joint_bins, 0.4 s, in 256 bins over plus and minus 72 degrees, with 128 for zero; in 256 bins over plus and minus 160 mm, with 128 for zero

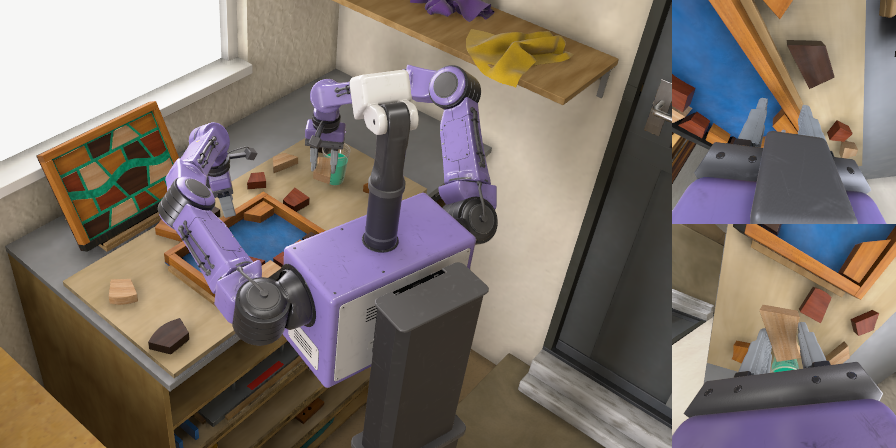R joints 135 25 31 88 -22 -76 91, 558 -215 158, 0 0 -100, 64 77 0, 39. L joints 102 6 57 53 -27 -81 127, 622 27 84, -2 -19 -98, 93 -37 5, 46. Torso joints 754. Base. Camera -858 768 1457, 61 -45 -65, -55 -83 5

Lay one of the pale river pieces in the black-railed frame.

127 104 127 138 132 153 173 98 126 126 119 116 135 135 163 126 128 128 128 128
